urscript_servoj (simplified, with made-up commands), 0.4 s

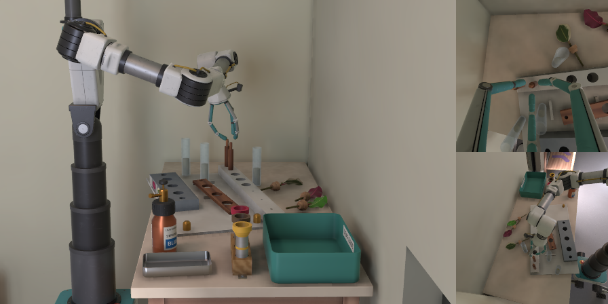R joints 69 14 -76 96 -123 84 11, 508 144 179, 28 21 -94, -37 -88 -30, 33, tips 0 -23 199, 20 11 200, -20 11 200. Torso joints 479. Base. Camera 443 -2292 705, 2 97 -24, 100 -2 0
servoj([1.2060, 0.2464, -1.3338, 1.6682, -2.1500, 1.4722, 0.1948])
rq_move(207)
set_thumb([0.000, -0.023, 0.199])
set_index([0.020, 0.011, 0.200])
set_middle([-0.020, 0.011, 0.200])
set_torso([0.479])
set_base([0.000, 0.000, 0.0000])

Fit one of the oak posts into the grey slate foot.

servoj([1.2081, 0.2298, -1.3372, 1.6558, -2.1531, 1.4759, 0.1966])
set_index([0.019, 0.011, 0.200])
set_middle([-0.019, 0.011, 0.200])
set_base([0.000, 0.004, 0.0002])
